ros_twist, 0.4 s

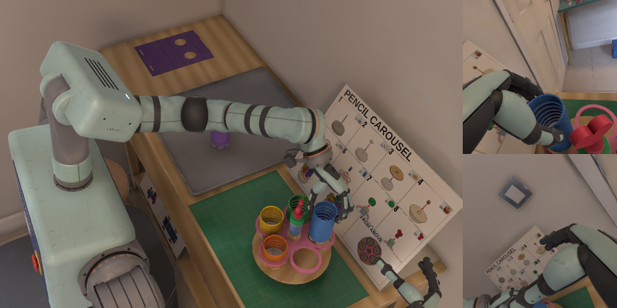R 495 -403 367, 24 97 -7, 90 -25 -37, 81, tips 13 -10 103, 18 89 104, 3 90 105. L 528 -170 190, -31 -24 -92, -62 78 0, 50, tips 13 -6 105, 18 -69 106, 3 -69 105. Base. Camera 49 -641 1116, 30 58 -75, 89 -45 1

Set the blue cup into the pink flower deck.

right_twist: {linear: {x: 0.000, y: 0.000, z: 0.000}, angular: {x: 0.00, y: 0.00, z: 0.00}}
right_gripper: {position: 0.081}
right_thumb: {thumb_x: 0.000, thumb_y: 0.000, thumb_z: 0.000}
right_index: {index_x: 0.000, index_y: 0.000, index_z: 0.000}
right_middle: {middle_x: 0.000, middle_y: 0.000, middle_z: 0.000}
left_twist: {linear: {x: 0.001, y: 0.000, z: -0.077}, angular: {x: 0.00, y: 0.00, z: 0.00}}
left_gripper: {position: 0.049}
left_thumb: {thumb_x: -0.003, thumb_y: 0.002, thumb_z: 0.000}
left_index: {index_x: 0.000, index_y: 0.000, index_z: 0.000}
left_middle: {middle_x: 0.000, middle_y: 0.000, middle_z: 0.000}
cmd_vel: {linear: {x: 0.000, y: 0.000}, angular: {z: 0.000}}
